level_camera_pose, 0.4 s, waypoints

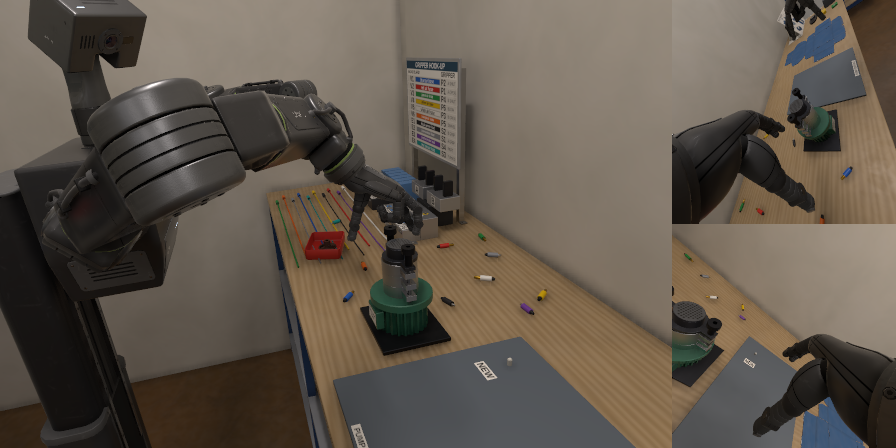R 49 279 649, 0 100 0, 99 0 12, 81, tips 13 -10 103, 20 87 105, 5 89 106, -8 34 55, -18 33 50. L -34 279 1020, 0 100 0, -75 0 66, 81, tips 13 10 103, 20 -89 104, 5 -90 105, -8 -34 56, -18 -33 50. Base. Camera 604, -3 37 93, 100 9 0
R512570412500600500599500512081t500500500i500500500m500500500r500500500l500500500 L492570505500600500425500566081t500500500i500500500m500500500r500500500l500500500 B500500500

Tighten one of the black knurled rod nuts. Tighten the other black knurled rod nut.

done
